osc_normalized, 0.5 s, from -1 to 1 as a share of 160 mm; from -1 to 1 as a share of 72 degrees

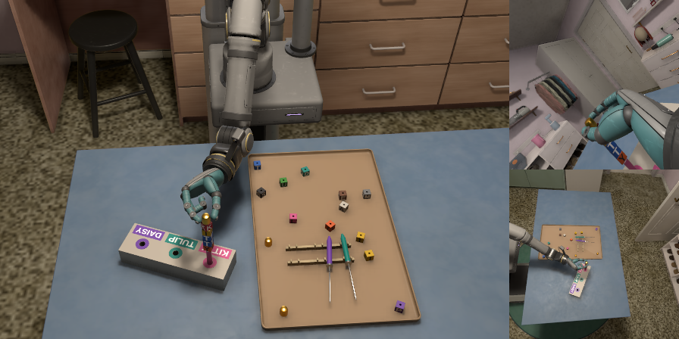R 652 -117 1019, 98 21 -3, 21 -98 1, 8, tips 12 26 104, 13 55 105, 6 38 53. Base. Camera 1356 -87 1852, -70 6 -71, 8 100 0

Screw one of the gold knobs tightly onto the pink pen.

[0.013, -0.017, -0.007, -0.003, 0.001, 0.614, 0.82, 0.003, 0.001, 0.000, 0.000, -0.013, 0.000, -0.006, -0.009, 0.060, 0.000, 0.000, 0.000]
